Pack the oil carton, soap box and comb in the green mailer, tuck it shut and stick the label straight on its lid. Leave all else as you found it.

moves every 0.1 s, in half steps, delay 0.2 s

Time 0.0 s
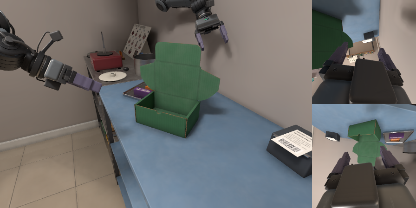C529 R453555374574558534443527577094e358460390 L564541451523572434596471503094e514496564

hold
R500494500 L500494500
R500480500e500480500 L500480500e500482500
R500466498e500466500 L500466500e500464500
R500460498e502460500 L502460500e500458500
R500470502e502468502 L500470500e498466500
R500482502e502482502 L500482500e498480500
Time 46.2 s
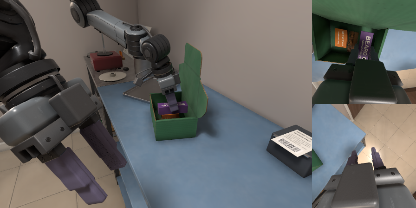C529 R484552288550585482471497404044e407458238 L516587389528596504512500401032e434505442

L504560500
L502542500
L502524500
L500512502500500500510
hold
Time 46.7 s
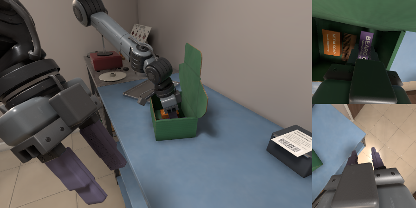C529 R484552288550585482471497404044e407458238 L517601389528596503512500401032e439504435

L500500500
hold
hold
hold
R509500509500492500496 L500486500
R518502523500484500500 L498468498
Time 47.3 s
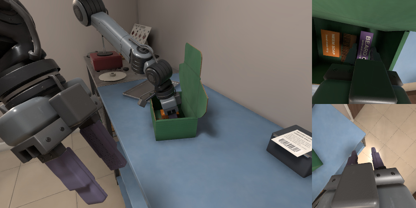C529 R484552288550585482471497404044e407458238 L517602389528596503512500401042e439504435

R533506544502470500500 L496444500
R547508561502458498500 L492424503
R558506572502450498500 L488410501e475506542
R558508576502446498500 L483410509502504496497
R558506576504444498500 L483422539511516485500
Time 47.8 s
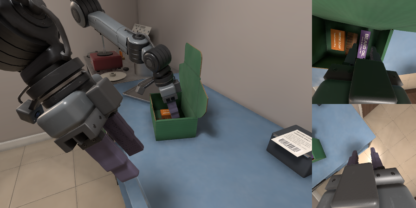C529 R494553301553585500503498400040e412464241 L515585389528596503512500401042e433506443

R556508576504444500500 L483436571518526475500
R558508578502446500500 L485444587522534468500
R556508576502446498500 L485446591521538466500
R554506574504446498500 L479448594520538468500
R554506574504446500500e578518544 L475450596516538473500
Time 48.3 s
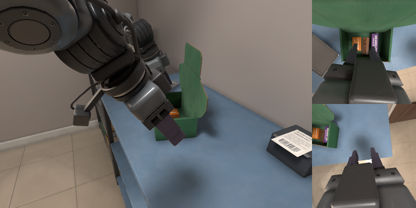C529 R510555322547583529553500415040e425474250 L511566407551586507488515402039e435496476

R554508574502446500500e586512552 L473452596512542477500
R554508572502444498500 L473454592508544479500
R550508572502446498500 L474460584501546488500
R552508570502446500500 L479470572494550498500
R549506568502448500500 L498484554489550511500
